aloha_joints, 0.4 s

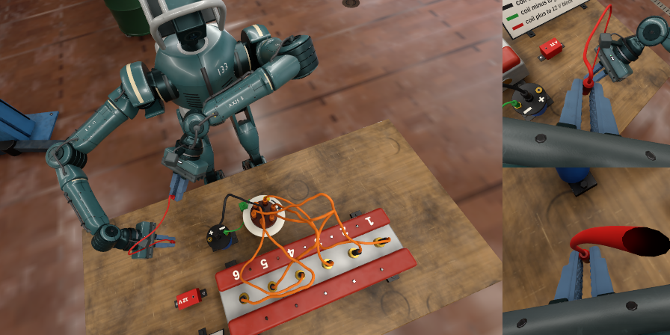R joints 74 67 -83 84 119 -63 -65, 510 -314 872, 17 58 -80, 95 -30 -2, 10. L joints 124 3 -103 93 87 -40 51, 457 -193 1111, 47 -60 -65, -79 -61 -1, 10. Torso joints 346. Base. Camera 743 -35 1711, -42 9 -90, 35 93 -7
[2.172, 0.044, -1.798, 1.625, 1.525, -0.706, 0.886, 0.10, 1.288, 1.162, -1.452, 1.471, 2.072, -1.097, -1.140, 0.09, 0.346, 0.000, 0.000, 0.000]

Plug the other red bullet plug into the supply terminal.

[2.204, -0.060, -1.918, 1.632, 1.303, -0.800, 1.349, 0.00, 1.397, 1.024, -1.453, 1.326, 1.985, -1.120, -0.952, 0.00, 0.347, 0.000, 0.000, 0.000]
